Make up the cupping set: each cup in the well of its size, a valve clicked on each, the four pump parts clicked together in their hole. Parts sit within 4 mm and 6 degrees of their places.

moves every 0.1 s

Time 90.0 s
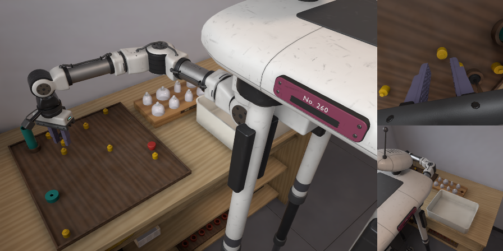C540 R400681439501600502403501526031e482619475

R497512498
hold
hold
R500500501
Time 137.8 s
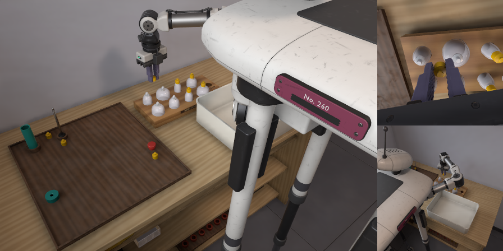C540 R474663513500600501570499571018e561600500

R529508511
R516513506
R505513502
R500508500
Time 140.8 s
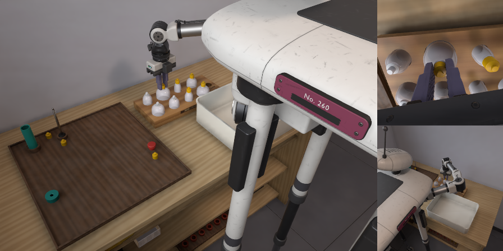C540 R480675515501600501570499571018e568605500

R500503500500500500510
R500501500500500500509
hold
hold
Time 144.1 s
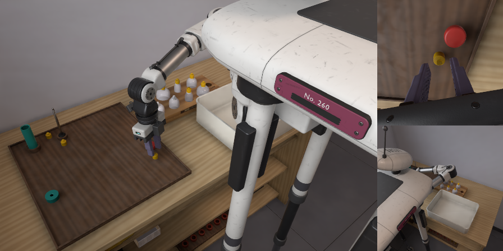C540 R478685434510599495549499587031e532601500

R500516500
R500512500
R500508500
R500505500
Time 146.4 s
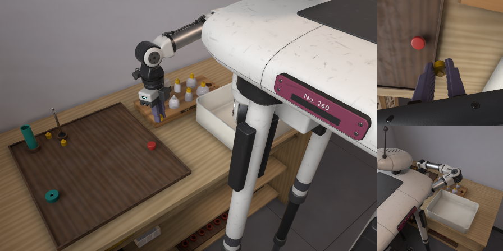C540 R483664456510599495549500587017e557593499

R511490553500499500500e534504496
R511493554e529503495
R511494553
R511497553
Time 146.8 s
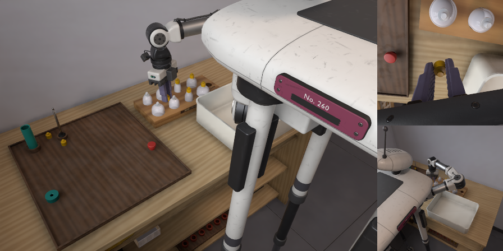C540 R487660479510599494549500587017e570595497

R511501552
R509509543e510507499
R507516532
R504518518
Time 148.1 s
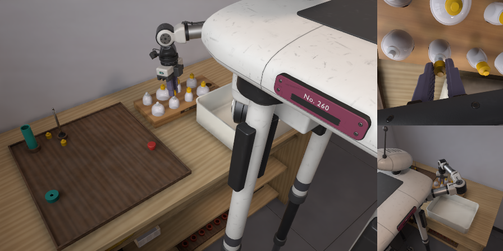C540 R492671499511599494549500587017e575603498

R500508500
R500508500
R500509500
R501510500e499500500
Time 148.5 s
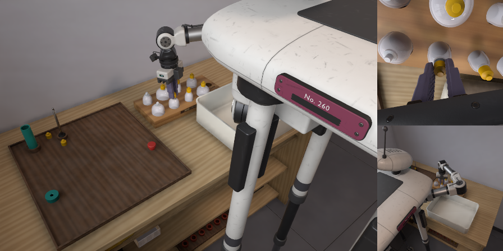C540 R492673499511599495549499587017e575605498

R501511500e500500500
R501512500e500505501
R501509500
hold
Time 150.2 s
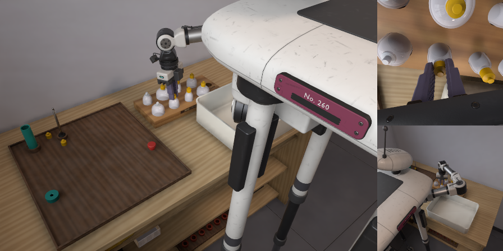C540 R492675499511599495549500587017e575605498

R500501500
hold
hold
hold
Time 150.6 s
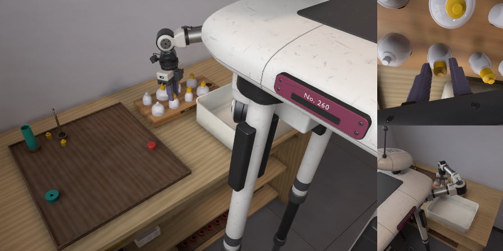C540 R492675499511599494549500587027e575605498

R500498500
R500490500
R498480499
R489472494501499501500e491485499
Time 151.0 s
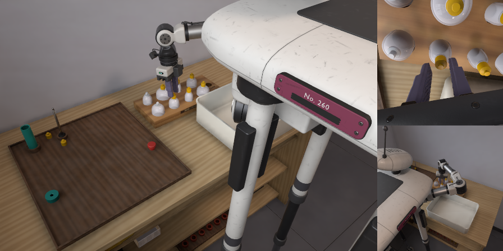C540 R491669499511599495549500587027e575603498

R477469489501497502500e481483501
R464476483501496503500e471487504
R455486480502496504515e461492506
R450492478502496504500e456496506
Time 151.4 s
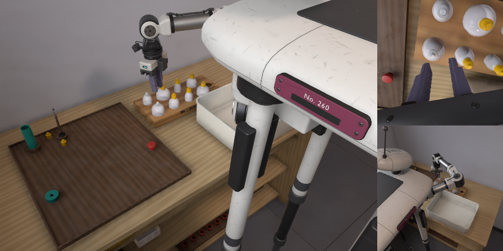C540 R474660491506600498543499590027e563597499

R449495477502496504500e453498504
R450496477502495504500e453500502
R450495477502495504500e453499499
R450495477501496504500e453499496
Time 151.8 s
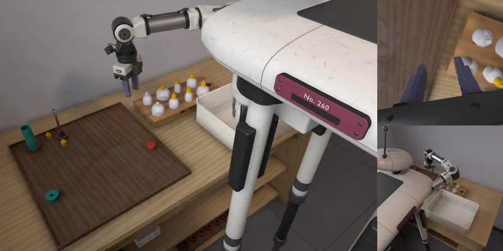C540 R452658481501600501537499593042e542597500

R450496477501496504500e454500494
R450496477501495504500e454500491
R449495477502495505500e454500488
R449495477502496505500e456502486
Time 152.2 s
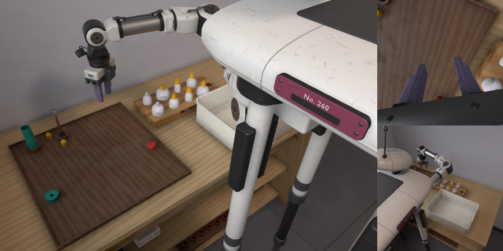C540 R430656471495600503531499595042e522596496

R450495477501496504500e456501483
R450496477501496504500e457503481
R450495477501495505500e459503479
R450496478501495505500e460503476
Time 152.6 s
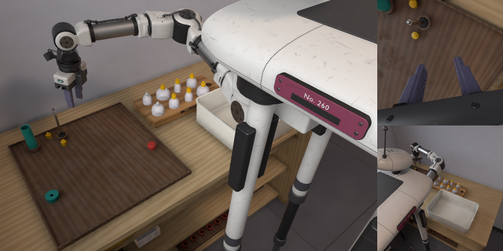C540 R408654461489599504524499597042e503598488

R450496478501496505500
R449497477501496505500
R449499478501495505500e461507467
R450504478501495504500e463507463
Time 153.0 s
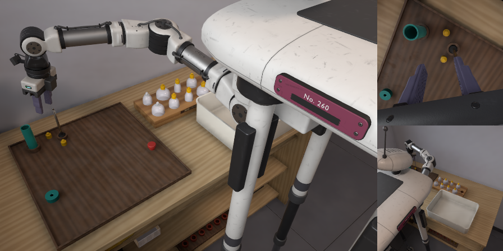C540 R386653451483598504518499598042e485600474

R452508479501496505500
R461517484501497505500
R473524489501497504500
R485522495
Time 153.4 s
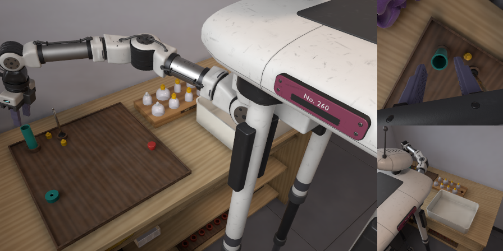C540 R371661444478598504513499599042e473607461

R494516499501499502500
R499508501
hold
hold
hold
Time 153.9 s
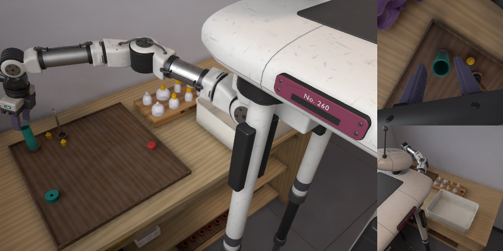C540 R371664444477597505512498599042e472609461

R500509501
R500519501
R500526500e498510501
R500528499e499510501
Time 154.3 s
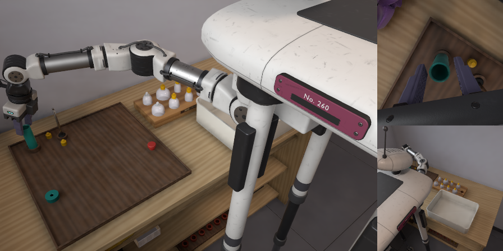C540 R370671444477597505512498599042e472612461

R501522499
R501515500
R500509501
R499505500
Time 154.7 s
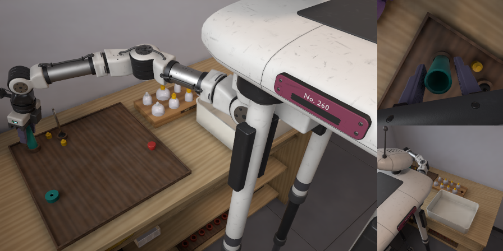C540 R371678444477597504512498599042e472616462

R500502500
hold
hold
R500500500500499499476
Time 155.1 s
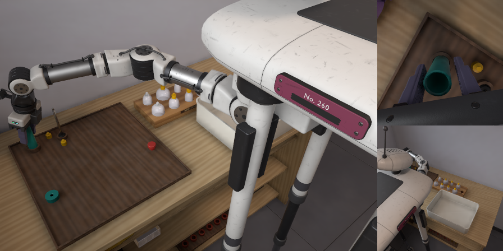C540 R371679444477597504512498599042e472616462

hold
R499500500500500500500
hold
R500500500
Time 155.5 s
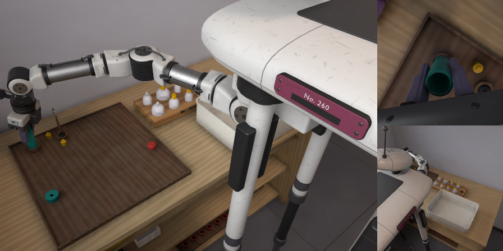C540 R371679444477597504512498599029e472616461

hold
hold
hold
R500492500
R500483500
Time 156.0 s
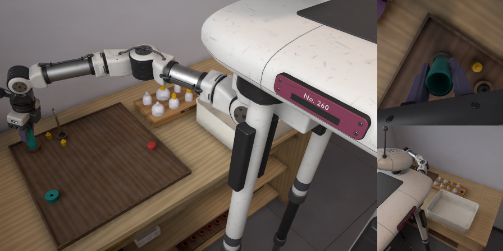C540 R371677444477597504512498599029e472615461

R501471501
R503461502500501500500e504478501
R508453503e507473504
R513448506e511472508
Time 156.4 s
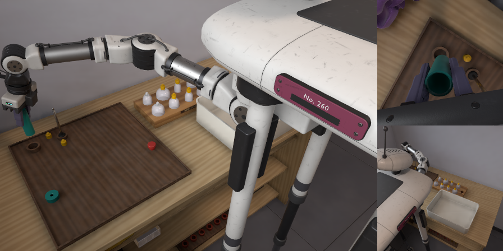C540 R373659445477597505513498599029e474607462

R520450511e517474515
R527455516499501499500e524476521
R534462521e530477526
R539468524500501500500
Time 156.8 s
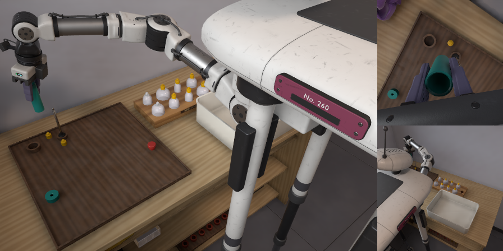C540 R385640453477597504514499599029e484596471

R543476526
R545482527500501499500e542486529
R547488529e544490528
R548493529499501499500e544502529
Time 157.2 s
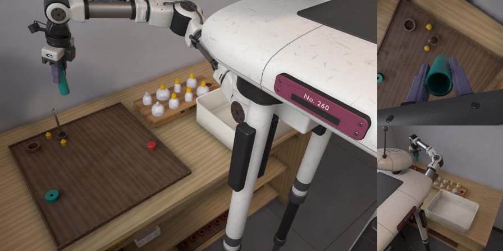C540 R405632465477597505515498599029e502590484

R548498529e544512529
R548500530500501499500
R549502530500501499500
R549505530500501500500e551506517
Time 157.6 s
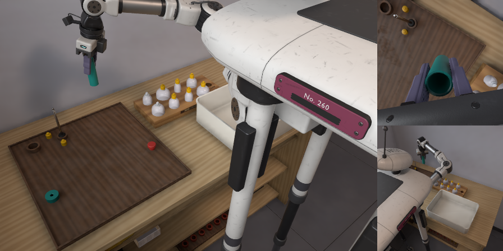C540 R426632478477597505517499599029e522594496

R548507530500501500500e551507514
R547508529499501499500e550509511
R547510529499501499500e550511508
R548511529500501500500e551513505
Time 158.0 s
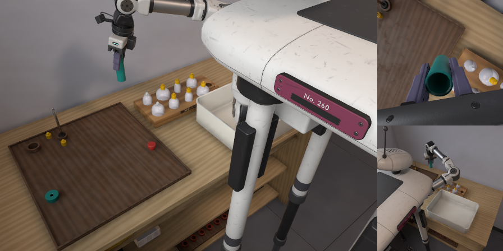C540 R447636490477597505518499598029e545597501

R548511529500501500500e550512501
R547511529500501499500e548512498
R547511529500501499500e545514496
R547510529e546514493
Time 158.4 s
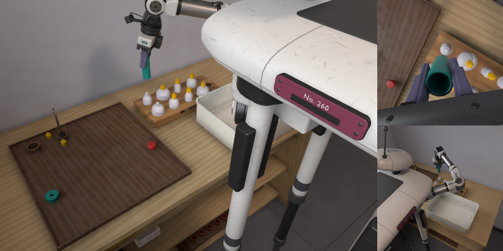C540 R468641503477597505520499598029e566603500

R547510529500501500500e544512490
R547511529500502500500e542514488
R547511529e538515487
R547511529500501499500e537514485
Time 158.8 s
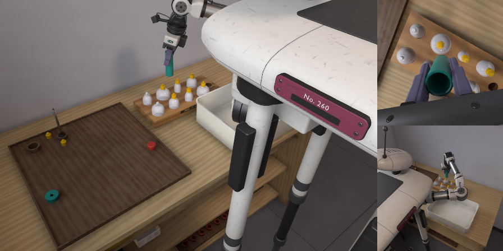C540 R489646515477597505521499598029e585610495

R547511529e534512484
R547511529500501500500e532513483
R547512529500501500500e528512483
R546515528e526514483
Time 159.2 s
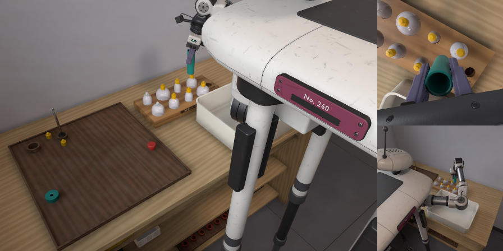C540 R509651528478597505522500597029e600616488

R544520527500502499500e524514483
R541525525e520515485
R532529519500501500500
R521531513
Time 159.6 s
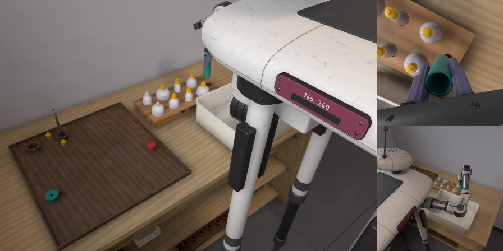C540 R525662537478597505524500597029e608623481

R510526507
R503517502
R500508500
Re500497500
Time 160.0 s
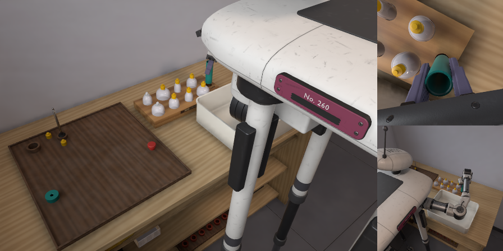C540 R526669538478597506524500597029e609628480

R500500500500501500500
hold
hold
R500503499
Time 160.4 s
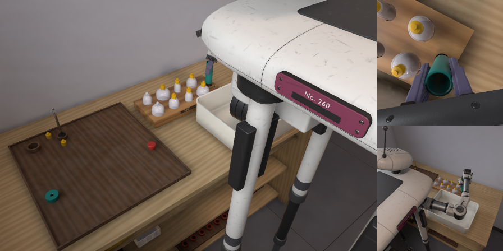C540 R526669538478597506525500597029e609627480

R500507499
R500509499
R500508500
R500509500
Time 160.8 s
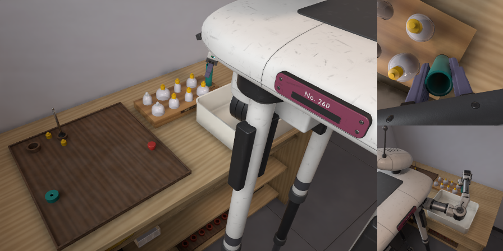C540 R526673538478597506525500597029e610629480

R500511500
R500509500
R500506500
hold
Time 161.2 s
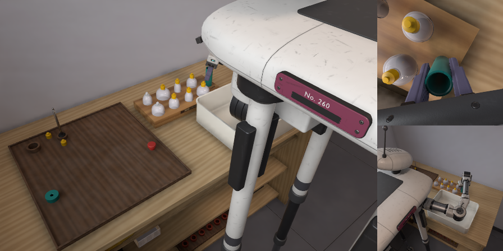C540 R526676538478597506525500597029e609631479

R500501500
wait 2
R500500500501500500510
R500500500500500500509
hold
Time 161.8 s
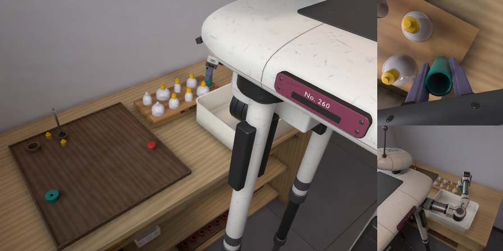C540 R526676538478597506525500597029e610631479

hold
hold
hold
R500495500
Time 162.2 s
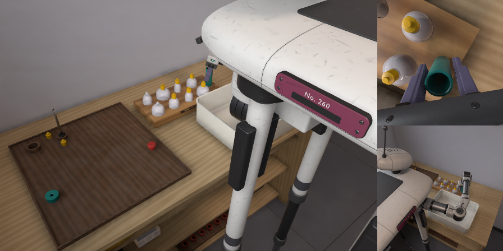C540 R526676538478597506525500597038e609631479

R500485500
R500473500e499484503
R499462499e498477504
R490460494500499499500e495475507
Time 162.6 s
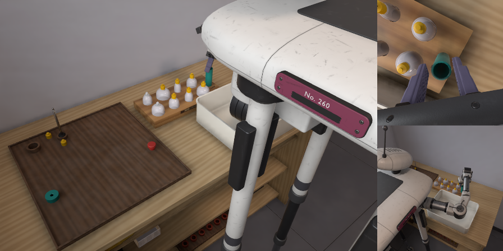C540 R526663538478597506525500597038e609625480

R476467486500499498500
R464477479
R457486475500499498500
R455493473499499497482e473487519
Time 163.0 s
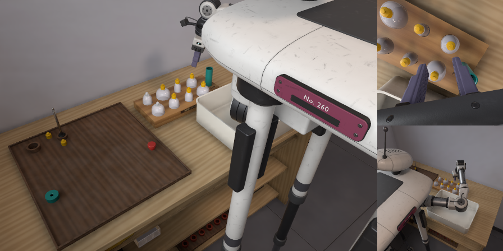C540 R510654528481598506523499597038e602618486

R454495473e469484519
R453496472499500498500
R454496472499500498500
R454496473499499498500e461489517
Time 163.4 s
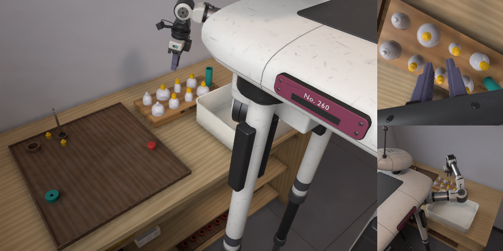C540 R490652516485599504523499597020e587612495

R454496473500499498500e459487515
R454495472500499498500e458488513
R453495472499499498500e454491512
R453496473e452491509
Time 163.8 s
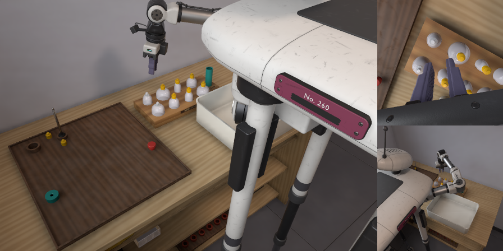C540 R469650504488599504522499598020e568607501

R454496473499500499500e452491506
R454495473500499498500e450491503
R454495472500499498500e449492500
R454496472500499498500e448492496
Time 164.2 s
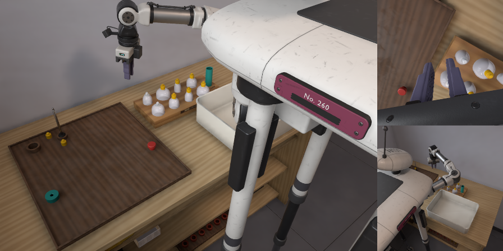C540 R449648492491600503521499598020e546603502

R454496473499499498500e448493493
R454495473e448494490
R454495472500500499500e449496487
R454496472500500498500e449497483
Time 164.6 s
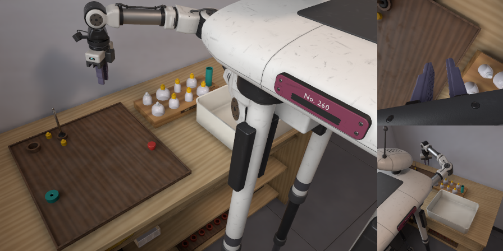C540 R429646481494600503521499598020e523600498

R453496473499499498500e450496479
R453496473e449496475
R454497473500499499500e451499472
R454501473500499498500e452502468
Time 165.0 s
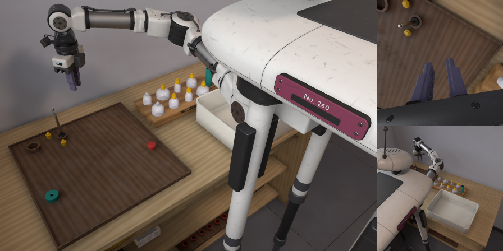C540 R408645469498600501519499598020e500599487

R455507473e454505466
R461514477500500499500e461509468
R470522484500500499500e469512474
R481523491500500499500
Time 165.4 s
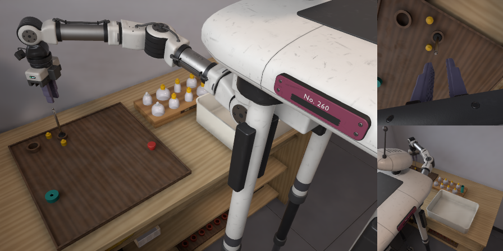C540 R393652460501600501519499598020e483603473

R492519497
R498512499
R500505500
hold
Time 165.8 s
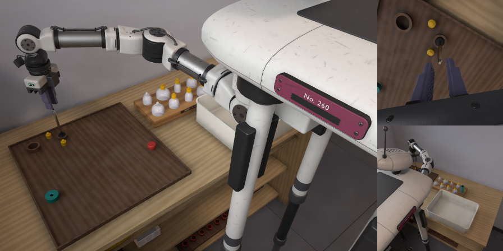C540 R392656459501600501519499598020e481606471

hold
R500506500
R499513500500499500500
R500519501
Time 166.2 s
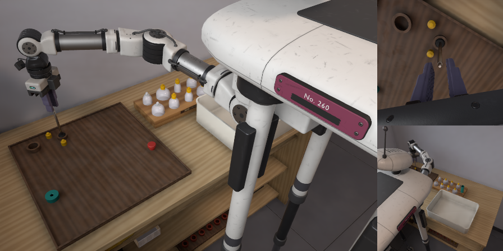C540 R392660459501600501518499598020e481607472

R500520500
R500517500
R500513500
R500509501
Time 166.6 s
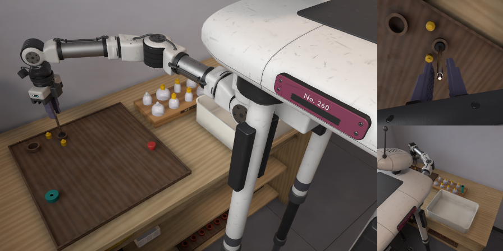C540 R392667459501600501518499598020e481611472

R500506500
hold
hold
R500500500500500500480
hold
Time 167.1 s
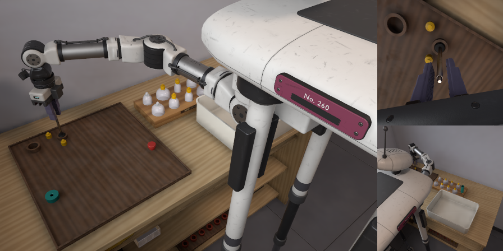C540 R392668459501600501518499598020e481612473

hold
hold
hold
hold
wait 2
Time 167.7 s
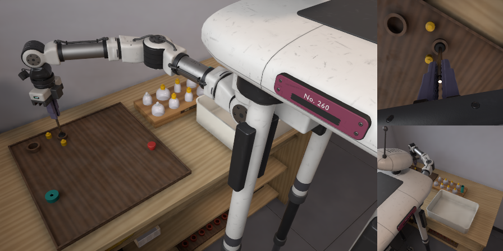C540 R392668459501600501518499598007e481612473

R500492500e500494499
R501484501e501488499
R505476503
R512472507
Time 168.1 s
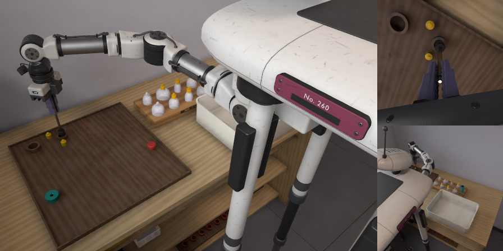C540 R393662460501600501518499598007e482608473

R525472514
R537478522e534486529
R544484526e542488532
R546488526e543492530
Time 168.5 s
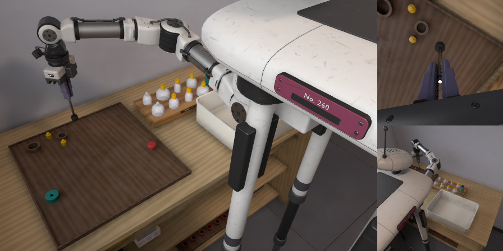C540 R407652468500600501518499598007e495603484

R545490527e543493526
R545491527e544494523
R546491526e544495520
R546491527e544496517
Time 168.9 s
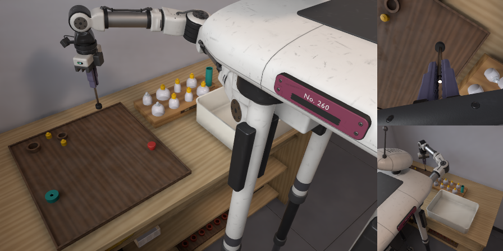C540 R427648479500600501518499598007e515600495

R546491527e545496514
R546491527
R545490526
R545491526e544498506
